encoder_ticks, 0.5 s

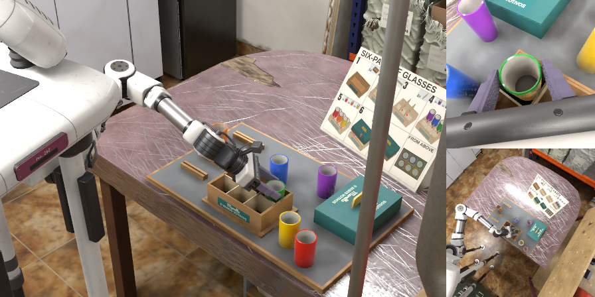R joints -21 97 97 131 137 53 -71, 587 -397 101, 39 -67 -63, -86 -50 0, 58. Torso joints 563. Base. Camera -666 -967 1175, 71 41 -57, 50 -87 -1
1804,3155,3151,3544,3604,2649,1246,58,563,0,0,2048

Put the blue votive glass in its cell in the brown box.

1779,3180,3119,3562,3561,2648,1259,68,563,0,0,2048
